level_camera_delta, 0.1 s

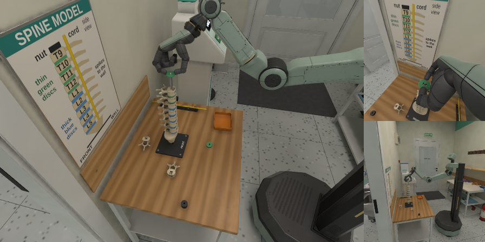R -46 407 651, -5 88 -46, -98 3 17, 13, tips 23 33 129, 23 78 131, 8 53 82, -13 50 73. Base. Camera 825, -1 71 71, 100 1 0

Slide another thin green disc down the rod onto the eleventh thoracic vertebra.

R500514500500500500497t500502499i500497499m500500500r500500500 B500500500
